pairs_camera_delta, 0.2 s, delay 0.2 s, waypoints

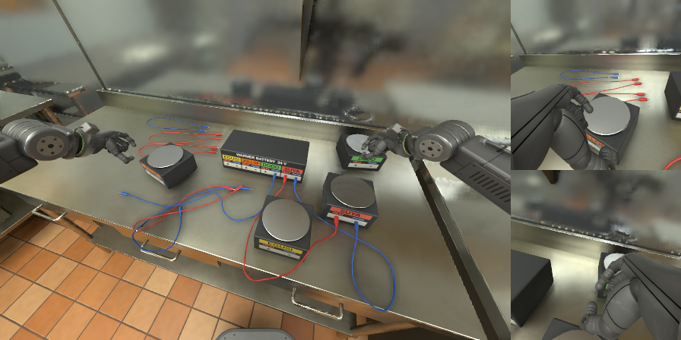R 332 -54 573, -48 45 75, 39 -66 64, 10, tips 15 24 90, 15 56 91, 6 37 63, -8 34 55, -18 33 50. L -362 -53 551, 51 45 74, 34 68 -65, 34, tips 13 -7 93, 13 -71 94, 5 -37 62, -8 -34 55, -18 -33 50. Base. Head 0 45. Camera 561, -1 -71 -71

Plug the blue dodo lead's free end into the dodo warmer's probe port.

R: position x=-7 y=-1 z=-3 rotation rx=+0.4 ry=-0.3 rz=-0.7 grip=+1 thumb thumb_x=+0 thumb_y=+0 thumb_z=+0 index index_x=+0 index_y=+1 index_z=+0 middle middle_x=+0 middle_y=+0 middle_z=+0 ring ring_x=+0 ring_y=+0 ring_z=-1 little little_x=+0 little_y=+0 little_z=+1 | L: position x=-7 y=+2 z=+0 rotation rx=+0.2 ry=-0.1 rz=-0.3 grip=+1 thumb thumb_x=+1 thumb_y=+0 thumb_z=+0 middle middle_x=+0 middle_y=+0 middle_z=+0 ring ring_x=+0 ring_y=+0 ring_z=-1 little little_x=+0 little_y=+0 little_z=+0 | base forward=-21 left=+75 turn_left=+7.3 | head pan=-0.1 tilt=+0.0
